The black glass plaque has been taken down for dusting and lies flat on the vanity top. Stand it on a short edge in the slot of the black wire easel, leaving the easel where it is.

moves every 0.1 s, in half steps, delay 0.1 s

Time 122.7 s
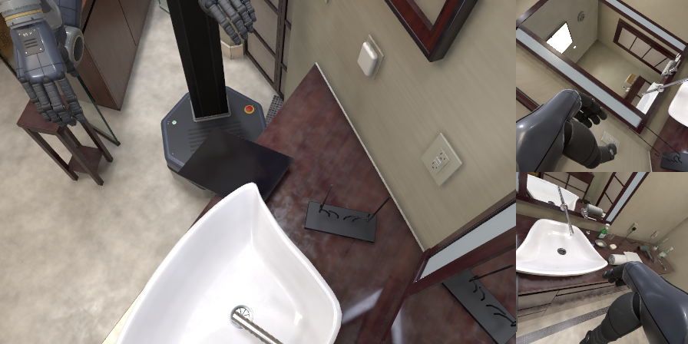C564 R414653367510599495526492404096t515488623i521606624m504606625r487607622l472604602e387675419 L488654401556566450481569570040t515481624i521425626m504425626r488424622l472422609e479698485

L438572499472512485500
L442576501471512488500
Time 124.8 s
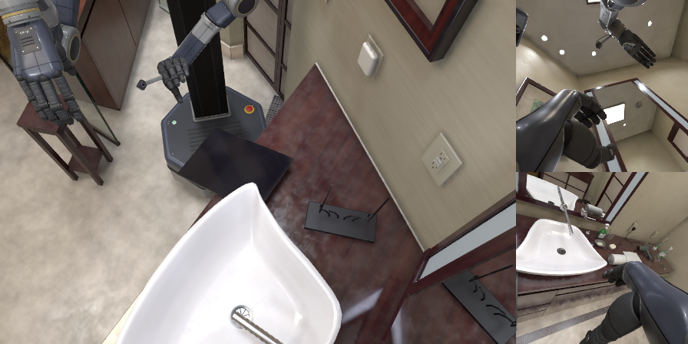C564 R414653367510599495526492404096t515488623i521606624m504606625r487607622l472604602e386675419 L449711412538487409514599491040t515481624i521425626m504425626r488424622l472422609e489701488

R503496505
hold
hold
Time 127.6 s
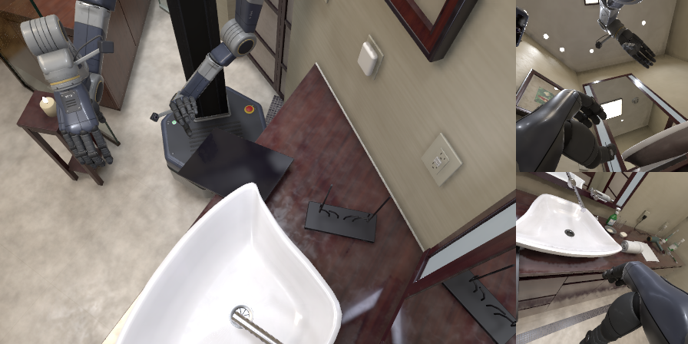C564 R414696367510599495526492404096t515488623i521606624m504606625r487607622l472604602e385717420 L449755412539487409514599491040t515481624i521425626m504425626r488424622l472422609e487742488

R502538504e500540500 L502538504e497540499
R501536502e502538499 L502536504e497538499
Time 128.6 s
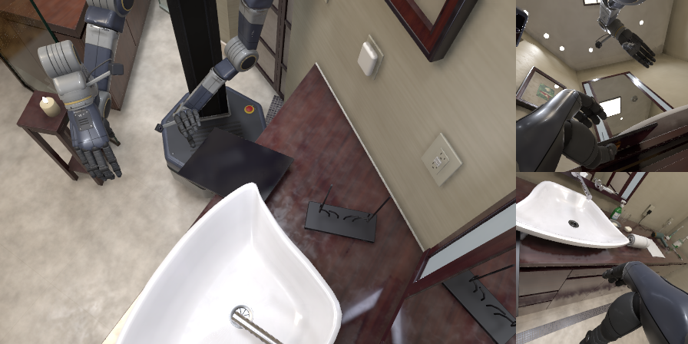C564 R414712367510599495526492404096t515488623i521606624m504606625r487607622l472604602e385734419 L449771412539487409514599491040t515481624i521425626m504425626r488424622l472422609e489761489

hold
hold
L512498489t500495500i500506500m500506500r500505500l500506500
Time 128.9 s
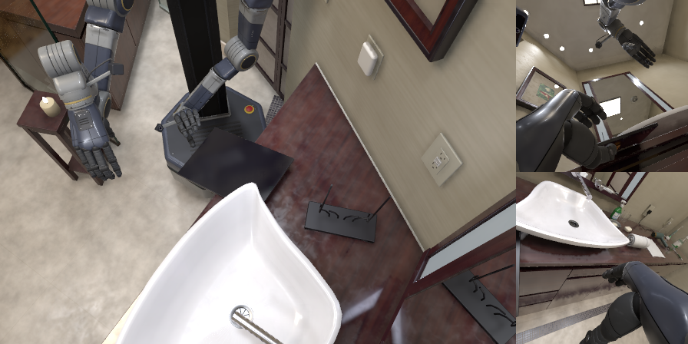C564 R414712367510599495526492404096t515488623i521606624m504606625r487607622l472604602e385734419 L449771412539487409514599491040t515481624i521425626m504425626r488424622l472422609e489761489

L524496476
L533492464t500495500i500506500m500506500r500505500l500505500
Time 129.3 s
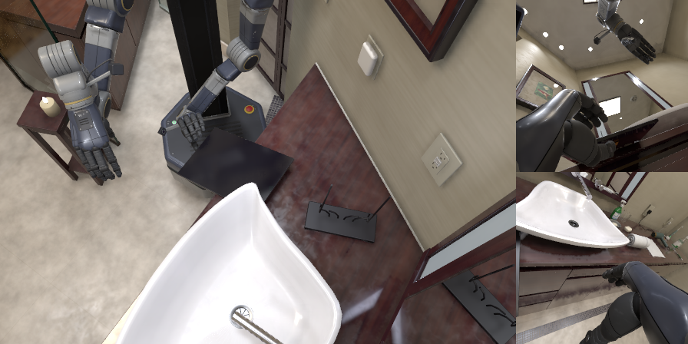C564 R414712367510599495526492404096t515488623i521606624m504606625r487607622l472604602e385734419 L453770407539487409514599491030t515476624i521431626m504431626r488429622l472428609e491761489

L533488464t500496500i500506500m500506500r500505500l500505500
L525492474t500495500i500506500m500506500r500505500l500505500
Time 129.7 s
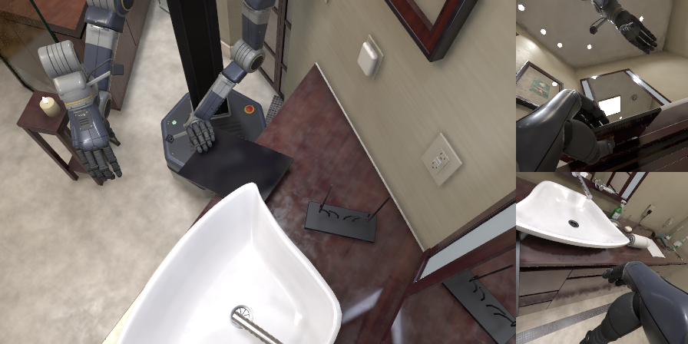C564 R414712367510599495526492404096t515488623i521606624m504606625r487607622l472604602e385734419 L460768399539487409514599491018t516471625i521438626m504439626r488436622l472434609e494762488

Lt500495500i500507500m500506500r500505500l500505500
L503500501t500495500i500507500m500501500r500505500l500505500
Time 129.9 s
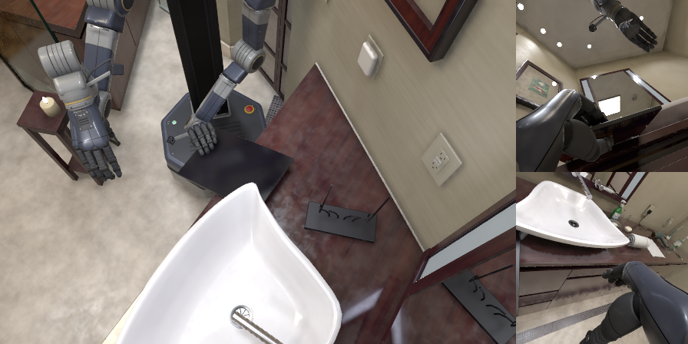C564 R414712367510599495526492404096t515488623i521606624m504606625r487607622l472604602e385734419 L461767397539487409514599491011t515468625i521442626m504442626r488439622l472438609e495762488

Lt500495500i500502499m500500499r500505500l500505500
Lt500495500i500501499r500505500l500505500
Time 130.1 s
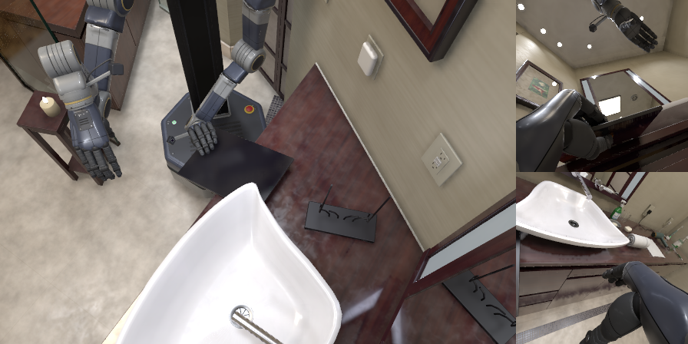C564 R414712367510599495526492404096t515488623i521606624m504606625r487607622l472604602e385734419 L461767397538486409514599491006t515465625i521445627m504444626r488442622l472441609e495762488

Lt500495498i499508497m500504498r500501499l501509500
Lt502484494i499514495m500507498r500504498l501506500
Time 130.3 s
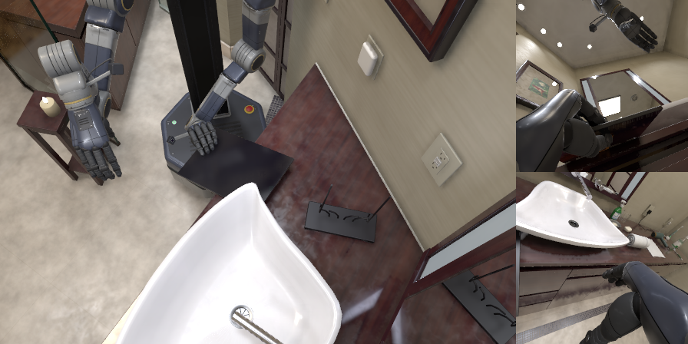C564 R414712367510599495526492404096t515488623i521606624m504606625r487607622l472604602e385734419 L461767397538486409514599491004t515464625i521446627m504443626r487444622l472444609e495762488

L504502498t503473488i498518493m500509497r501505498l501503499
L504504498500500500500t504469485i498518492r501503499l502504499
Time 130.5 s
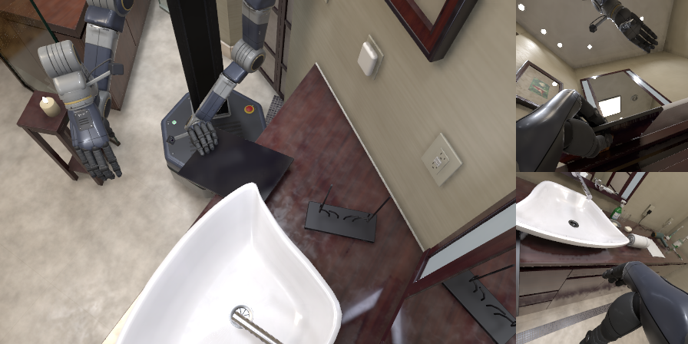C564 R414712367510599495526492404096t515488623i521606624m504606625r487607622l472604602e385734419 L461767397538486409514599491003t515465625i521448626m504445625r487445621l471447610e495762488

Ll501503499
Lm501506497
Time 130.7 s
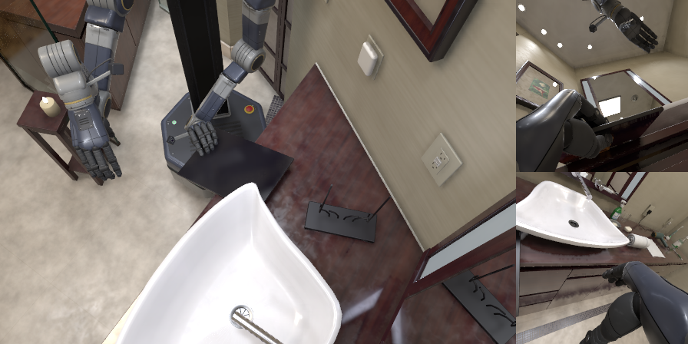C564 R414712368510599495526492404096t515488623i521606624m504606625r487607622l472604602e385734419 L461767397539486409514599491001t515464624i524449626m503447625r488446621l472447610e495762488

Lt503471487l501504499
L502500499
L501488502505500509500
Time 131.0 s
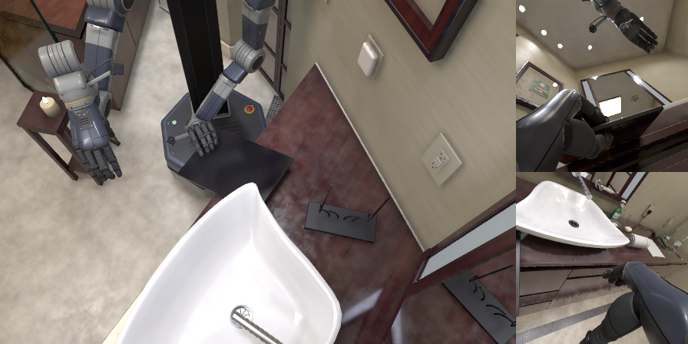C564 R414712367510599495526492404096t515488623i521606624m504606625r487607622l472604602e385734419 L461767397539486409514599491001t516464624i524448626m504446625r488445621l472447610e494762488

R503498501 L501472502509500518500
L497448504515502524500
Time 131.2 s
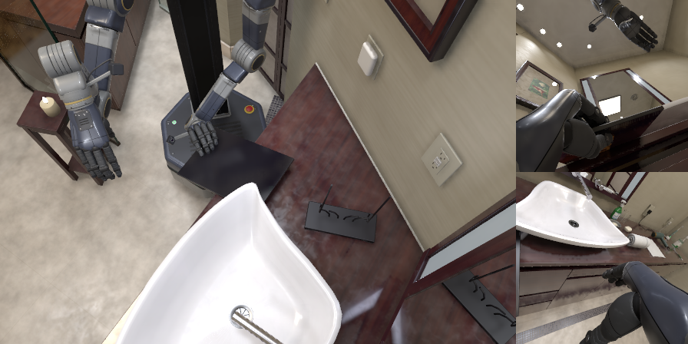C564 R414713367510599495526492404096t515488623i521606624m504606625r487607622l472604602e385734419 L461766397540488409512599492001t516464624i524449626m504447625r488446621l472447610e495762489

L496432505518502529500
L491422509519502531500
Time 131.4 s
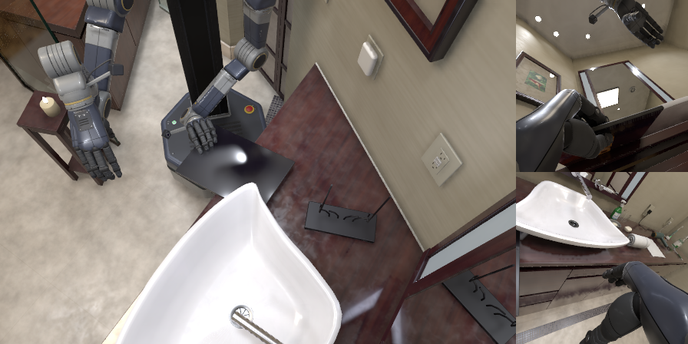C564 R414712367510599495526492404096t515488623i521606624m504606625r487607622l472604602e385734419 L461761398540497408504600498001t516464624i524448626m504447625r488446621l472448610e498763491

L487414514519502531500
L487406514519500531500
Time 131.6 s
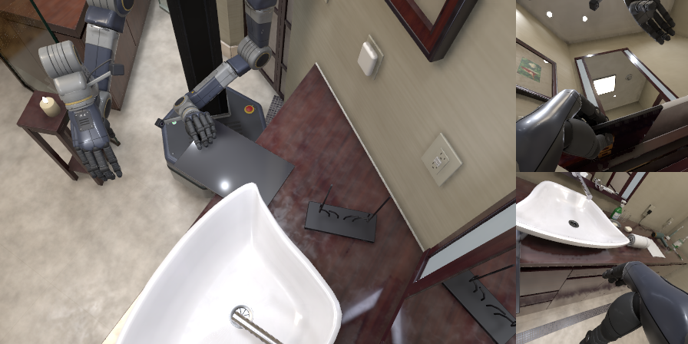C564 R415712367510599495526492404096t515488623i521606624m504606625r487607622l472604602e385734419 L460754398540509409492599506001t516464624i524449626m504447625r488446621l472448610e500763493

L491406509519500531500m500504498l502503499
L498410505516500530500
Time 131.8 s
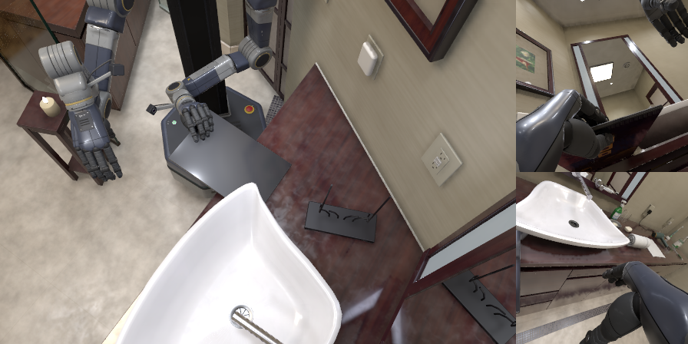C564 R415712367510599495526492404096t515488623i521606624m504606625r487607622l472604602e385734419 L459745399538521410481597514001t516464624i524449626m504447625r488446621l472448610e500763493

L504416503516500530500
L510418497519500531500e455492492
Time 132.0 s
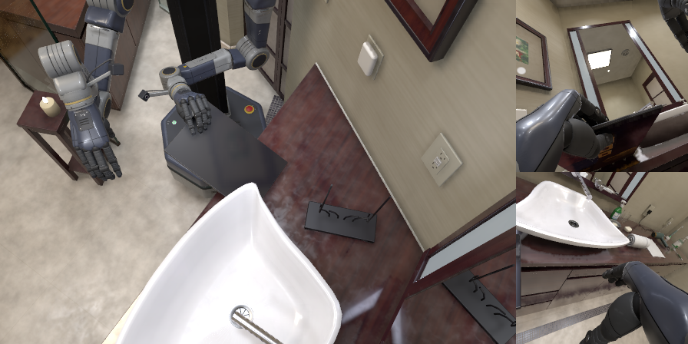C564 R414712367510599495526492404096t515488623i521606624m504606625r487607622l472604602e385734419 L458736399535532412470593521001t516464624i524449626m504447625r488446621l473448610e497763492

L515420494519500531500
L520424492519500531500
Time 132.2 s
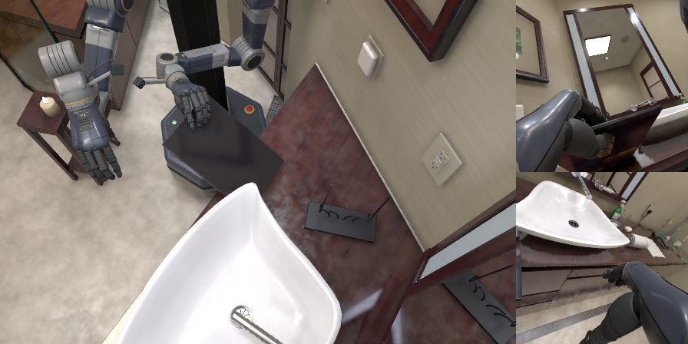C564 R414712367510599495526492404096t515488623i521606624m504606625r487607622l472604602e385734419 L459728398531542415459587528001t516464624i524449626m504447625r488446621l473448610e492762491

L526428489519500531500
L530432484518500529500
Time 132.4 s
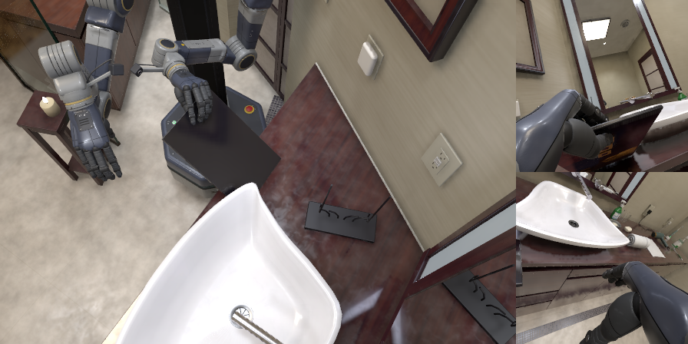C564 R414712367510599495526492404096t515488623i521606624m504606625r487607622l472604602e385734419 L461720397525552418449579535001t516464624i524449626m504447625r488446621l473448610e486760489

L534436482518500529500
L539440480519500531500
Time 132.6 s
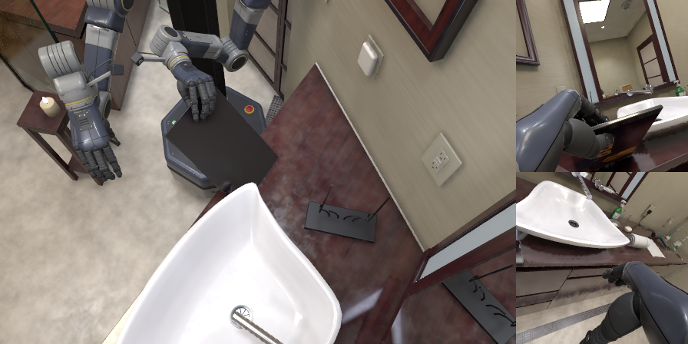C564 R414712367510599495526492404096t515488623i521606624m504606625r487607622l472604602e385734419 L464713395519561423441570541001t516464624i524448626m504447625r488447621l473449610e478757486

L542444478519500531500i495519491r500502499
L546450476519498531500e427438452
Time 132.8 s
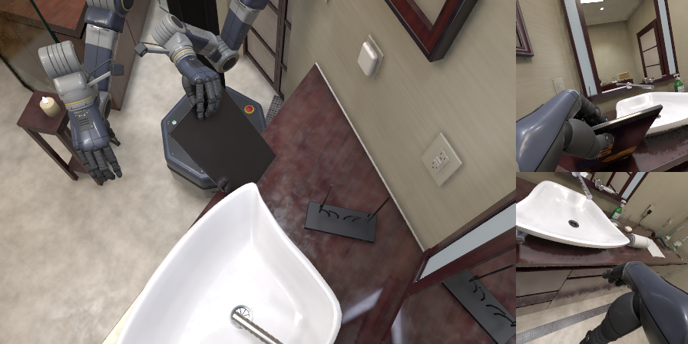C564 R414712367510599495526492404096t515488623i521606624m504606625r487607622l472604602e385734419 L468708393511568428433559546001t516464624i524449626m504447625r488446621l473449610e471752481

L549454472519498531500
L550456471518500529500i497518492
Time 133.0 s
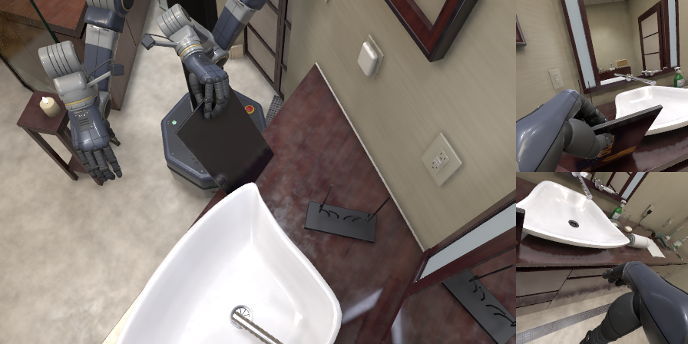C564 R414712367510599495526492404096t515488623i521606624m504606625r487607622l472604602e385734419 L472703390503575433427547549001t515464624i522448626m504447625r488447621l472448610e463745476

L553458472518502529500
L550456478514508522500t503470486l502503498
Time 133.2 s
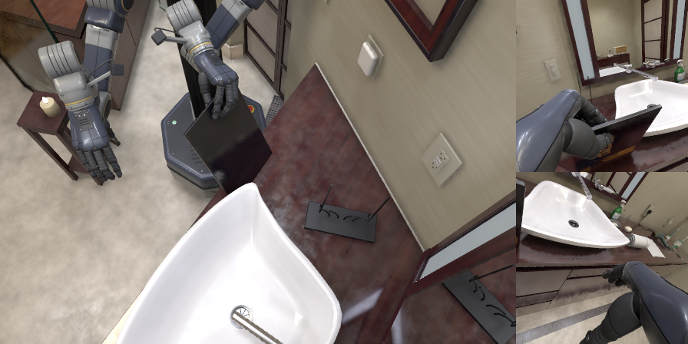C564 R414712367510599495526492404096t515488623i521606624m504606625r487607622l472604602e385734419 L477699386494579439422535552001t515464624i522448626m504447625r488447621l472449610e457737469

L540452486509516513500
R500498504 L529458494506516508500
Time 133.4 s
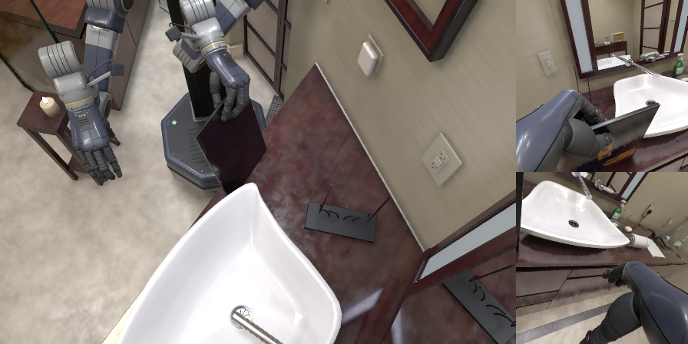C564 R414712367510599495526492404096t515488623i521606624m504606625r487607622l472604602e385734419 L483695383485582445421524557001t515463624i522447626m504447625r488447620l473450609e453728461

L520468499506510503500i497521491m501505498l501501500
L513482500
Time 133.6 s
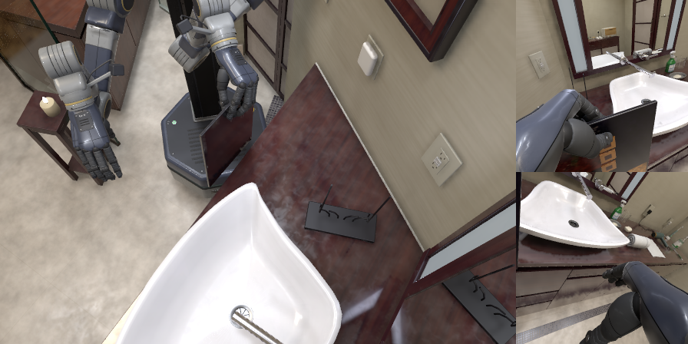C564 R414712367510599495526492404096t515488623i521606624m504606625r487607622l472604602e385734419 L485691382478583449424519563001t516463624i522446627m504448625r488448620l473450609e452721456

L505492502500502500500
hold
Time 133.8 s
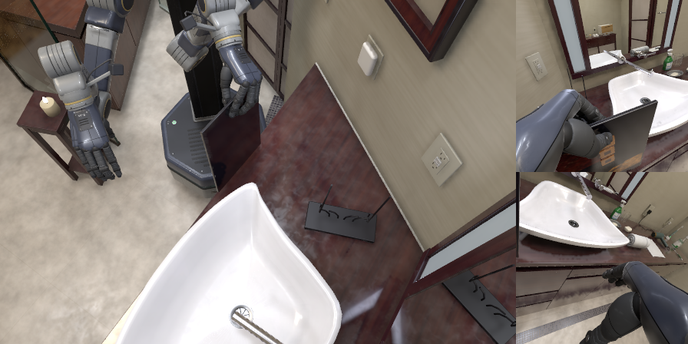C564 R414712367510599495526492404096t515488623i521606624m504606625r487607622l472604602e385734419 L487689382477584450425518564001t516463624i522446627m504447625r488448620l473450609e452718454

hold
L501492506
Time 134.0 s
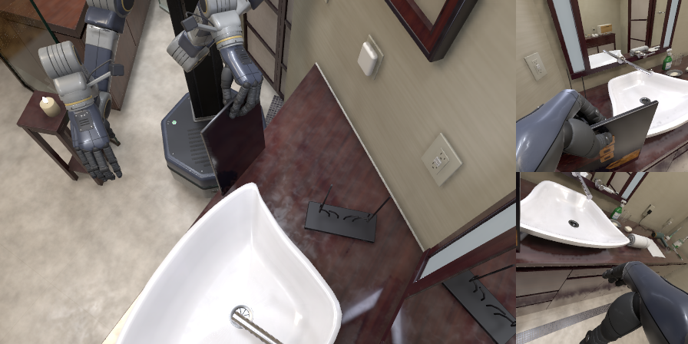C564 R414713367510599495526492404096t515488623i521606624m504606625r487607622l472604602e385734419 L487690382477584451426518565001t516463624i522447627m505447625r488448620l473450609e453718454

hold
hold
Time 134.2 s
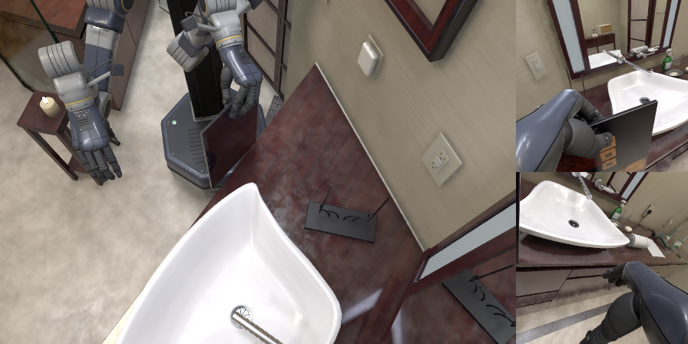C564 R414712367510599495526492404096t515488623i521606624m504606625r487607622l472604602e385734419 L487690382477584451426518565001t516463624i522446627m505447625r488448620l473450609e452718454

L503492505
hold
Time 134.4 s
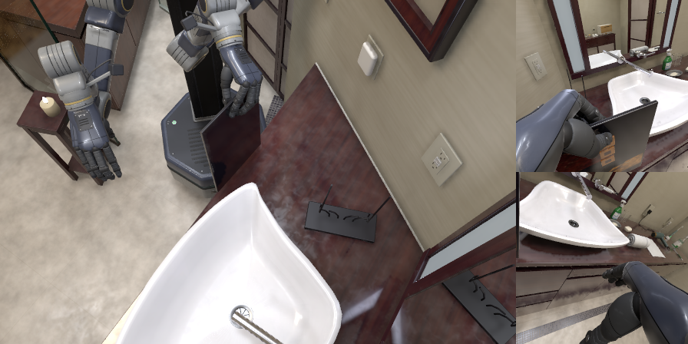C564 R414712367510599495526492404096t515488623i521606624m504606625r487607622l472604602e385734419 L487689382477584451426518564001t516463624i522447627m505447625r488448620l473450609e452718454

L501492506
hold
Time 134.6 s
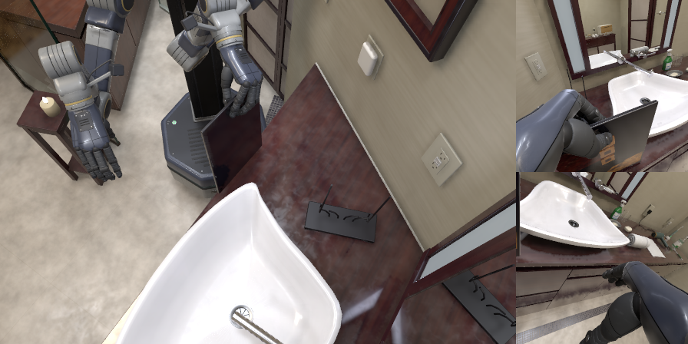C564 R414713367510599495526493404096t515488623i521606624m504606625r487607622l472604602e385734419 L487689382477584450426518564001t516463624i522447627m505447625r488448620l473450609e452718454

hold
L515486503505506497500
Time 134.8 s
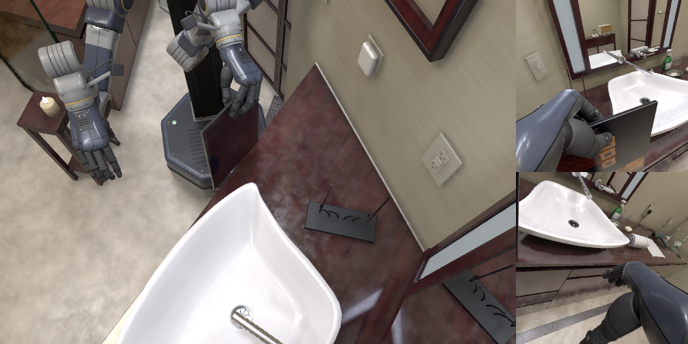C564 R414712367510599495526492404096t515488623i521606624m504606625r487607622l472604602e385734419 L487689382477584451426518564001t516463624i522447627m505447625r488448620l473450609e452718454

L527478499511510494500l500502499
L537470497519514492500
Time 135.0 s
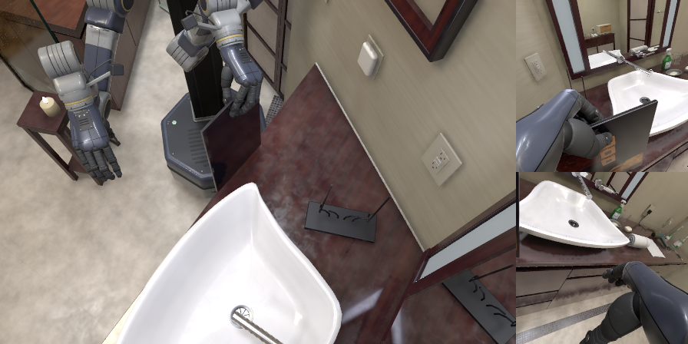C564 R414713367510599495526492404096t515488623i521606624m504606625r487607622l472604602e385734419 L488689382477585452427517566001t516463624i522447627m505447625r488448620l473450609e453716452

L545466495524518490500e512420451
L546464494524522485500e509414461
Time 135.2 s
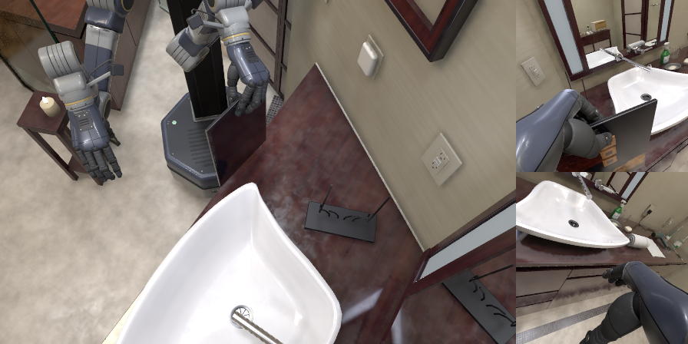C564 R414713367510599495526492404096t515488623i521606624m504606625r487607622l472604602e385734419 L491686381477589460431514571001t516463624i522447627m505447625r488448620l472450609e454710447

L543466491522522482500e508418473
Re499500503 L544468488518522479500e513430477
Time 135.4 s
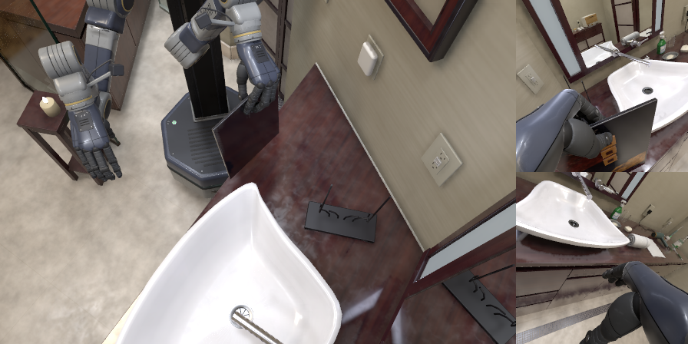C564 R414713367510599495526492404096t515488623i521606624m504606625r487607622l472604602e385734419 L496683380479593470438511578001t516463624i522447627m505447625r488448620l472450609e455701443

L541472488517522477500e517436477
L539474484515522476500e521452480
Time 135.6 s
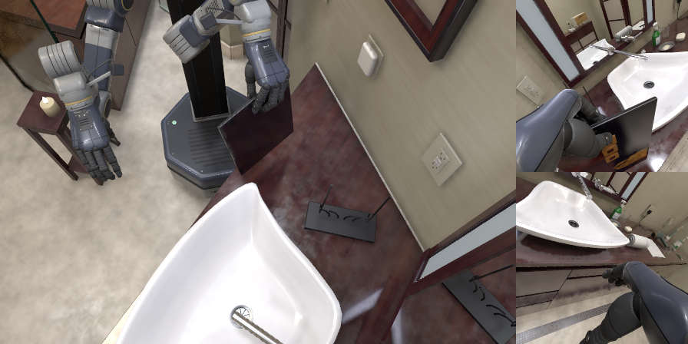C564 R414712367510599495526492404096t515488623i521606624m504606625r487607622l472604602e385734419 L501681379484596479445509583001t516463624i522447627m505447625r488448620l472450609e456693441

L540474481514522475500e524462481
L539478480513520473500
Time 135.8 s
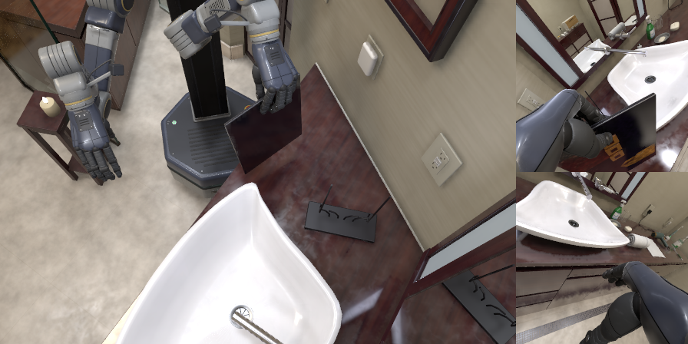C564 R414713367510599495526492404096t515488623i521606624m504606625r487607622l472604602e385734419 L506679377491599486454509588001t516463624i522447627m505447625r488448620l472450609e459687438

L536478479511520474500
L538478478508520473500t501472487m500505497l502502499
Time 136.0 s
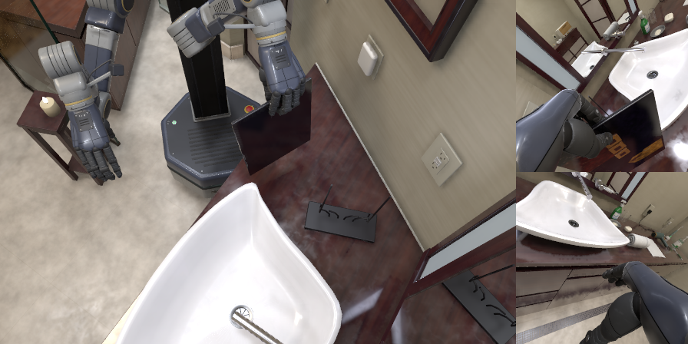C564 R414713367510599495526492404096t515488623i521606624m504606625r487607622l472604602e385734419 L510677375500600492462508592001t516463624i522447627m505447625r488448620l472450609e462684436

L538478478507522471500
L538480478507520471500
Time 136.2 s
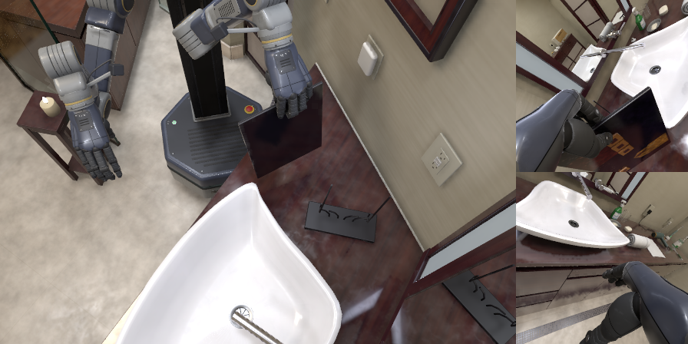C564 R414713367510599495526492404096t515488623i521606624m504606625r487607622l472604602e385734419 L515676372510599495470508595001t516463624i522447627m505447625r488448620l472450609e466683433

L538480478505520470500
L540482477505520470500
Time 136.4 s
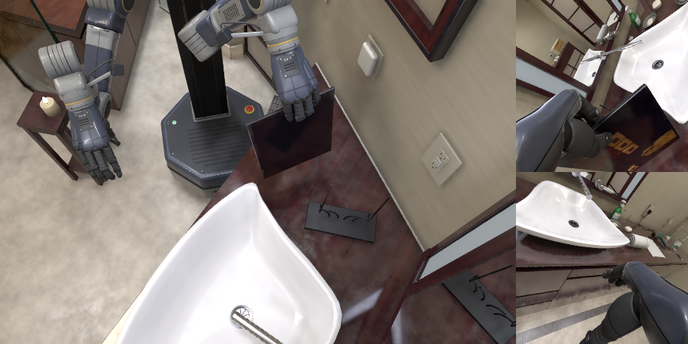C564 R414712367510599495526492404096t515488623i521606624m504606625r487607622l472604602e385734419 L520674369520598497479507597001t516463624i522447627m505447625r488448620l472450609e469682431

L540484477502518470500
L541486479502518470500
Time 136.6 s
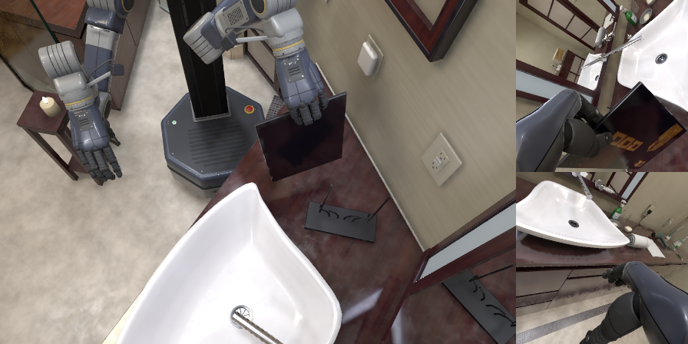C564 R414713367510599495526492404096t515488623i521606624m504606625r487607622l472604602e385734419 L524673366531595497487507599001t517463624i522447627m505447625r488448620l472450609e473682429

L542486480500520470500
L543486479499522471500
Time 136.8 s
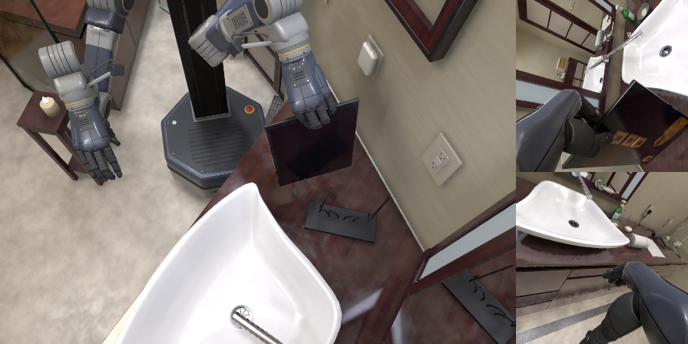C564 R414713367510599495526492404096t515488623i521606624m504606625r487607622l472604602e385734419 L529672363541591495495507600001t517463624i522447627m505447625r488448620l472450609e475683428

L545488479498524474500
L549488477500522491500
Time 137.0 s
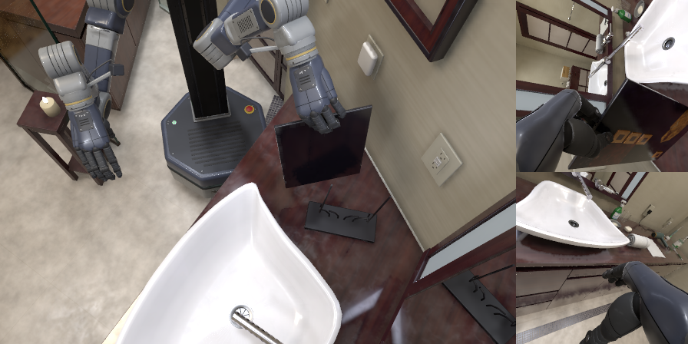C564 R414713367510599495526492404096t515488623i521606624m504606625r487607622l472604602e385734419 L535671360550586492504507600001t517463624i522447627m505447625r488448620l473451609e478684427

L551488478501520511500t499472487l500499500
L546486480502516521500
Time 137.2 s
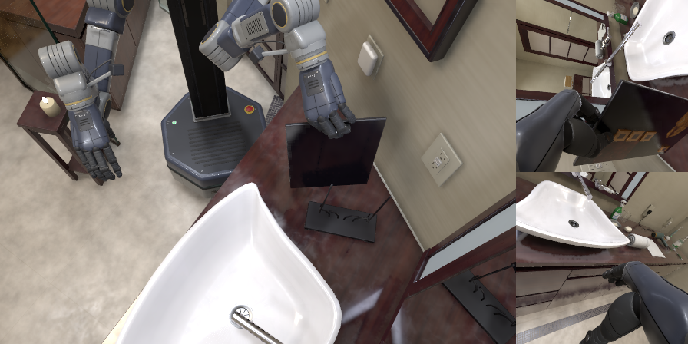C564 R414713367510599495526492404096t515488623i521606624m504606625r487607622l472604602e385734419 L540670356553584487513507599001t517463624i522447627m504447625r488447621l473452608e482683425

L536488486503512523500
L526490489503508519500
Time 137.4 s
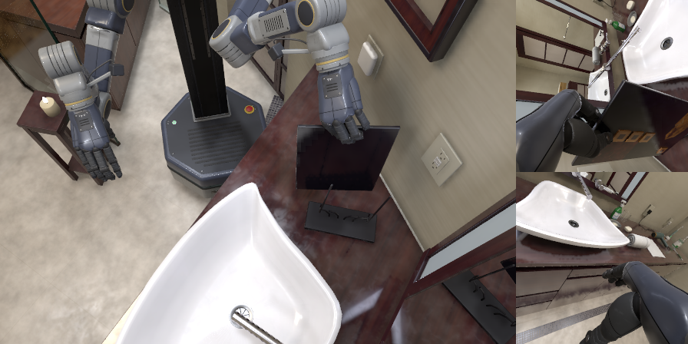C564 R414713367510599495526492404096t515488623i521606624m504606625r487607622l472604602e385734419 L545670353545588485519507598001t517463624i522447626m504447625r488447620l473451608e489677424

L519492492502506512500
L510492497
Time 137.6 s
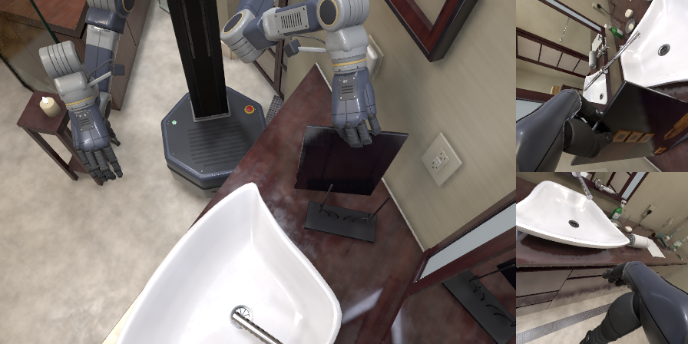C564 R415712367510599495526492404096t515488623i521606624m504606625r487607622l472604602e385734419 L548670352538591486522506597001t517463624i522447626m504447625r488447620l473451608e495673423

hold
Lt498472487i498519491r500502499l501500500
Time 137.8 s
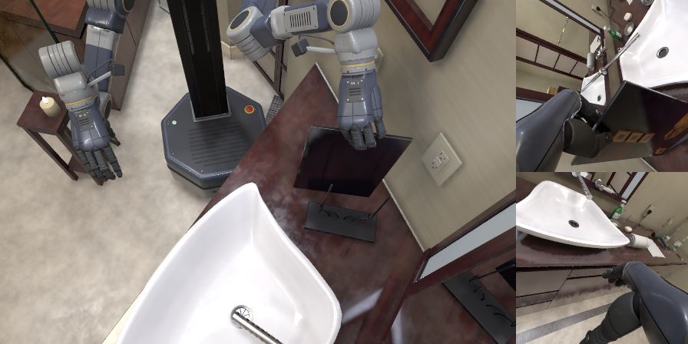C564 R415712367510599495526492404096t515488623i521606624m504606625r487607622l472604602e385734419 L550670351535592486523506597001t517463624i522447626m504447625r488447620l473451608e498672423

L497492506
L498492505
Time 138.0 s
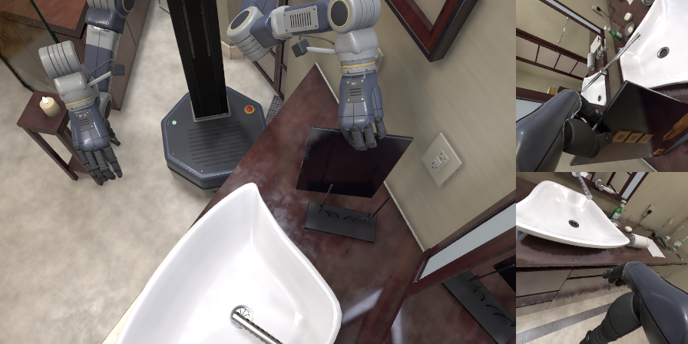C564 R415713367510599495526492404096t515488623i521606624m504606625r487607622l472604602e385734419 L550670351535592485523507597001t516463624i521447626m504447625r488447620l473451608e498672423

L507494496498504501500t499473488i501518493
L517496489496508502500
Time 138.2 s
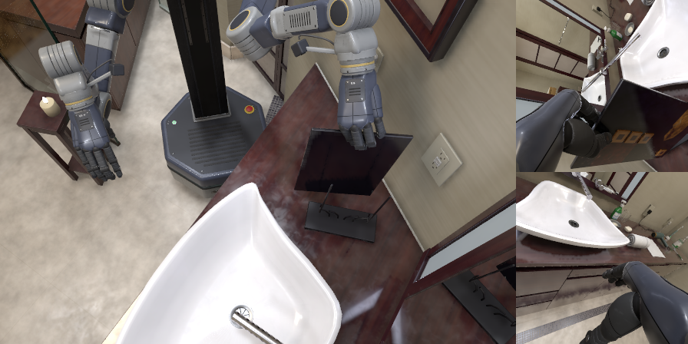C564 R414712367510599495526492404096t515488623i521606624m504606625r487607622l472604602e385734419 L550670351535592485523507597001t515463624i518446626m504447625r488448620l473451608e498672423

L521494484496510502500
L520490483494510501500
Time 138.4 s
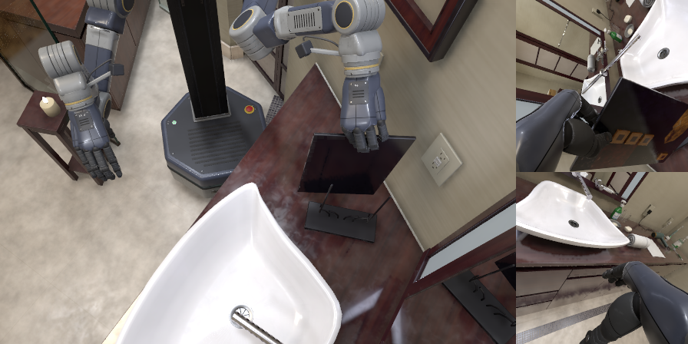C564 R414712367510599495526492404096t515488623i521606624m504606625r487607622l472604602e385734419 L551670349534592483526508596001t515463624i516446626m504447625r488448620l473451608e501671423

L519488490494508501500
L515486494494506501500
